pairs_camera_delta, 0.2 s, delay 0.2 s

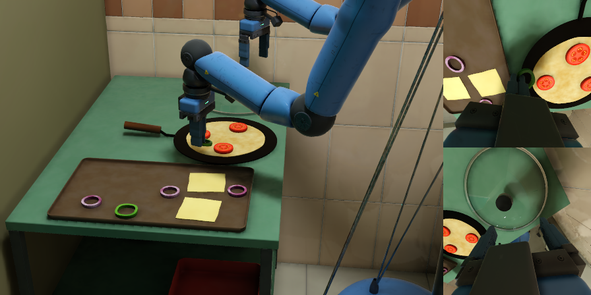R 99 -274 1942, 0 89 46, 59 -37 72, 94. L -59 -19 1596, 0 89 46, 46 -41 79, 5. Base. Camera 786, 0 -89 -46

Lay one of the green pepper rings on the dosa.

R: position x=+0 y=+0 z=+0 | L: position x=+79 y=-17 z=+47 rotation rx=-0.2 ry=-6.7 rz=-3.4 grip=+2 | base forward=+0 left=+0 turn_left=+0.0
